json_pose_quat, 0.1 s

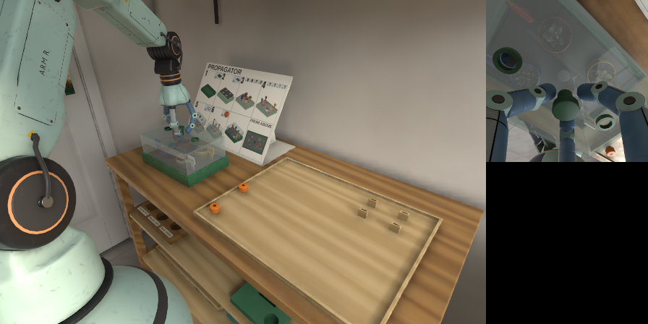R 267 -453 123, -6 -2 -100, -97 -24 6, 27, tips 0 -22 145, 18 11 146, -19 11 146. Base. Camera -474 -19 474, 63 -60 -49, -70 -72 -3
{"arm": {"position": [0.267, -0.453, 0.123], "rotation": [0.027, 0.786, -0.617, -0.016], "gripper": 0.027, "thumb": [0.000, -0.022, 0.145], "index": [0.018, 0.011, 0.146], "middle": [-0.019, 0.011, 0.146]}, "base": [0.000, 0.000, 0.000]}

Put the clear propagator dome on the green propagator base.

{"arm": {"gripper": 0.036, "thumb": [0.000, -0.030, 0.147], "index": [0.021, 0.012, 0.147], "middle": [-0.022, 0.013, 0.147]}}
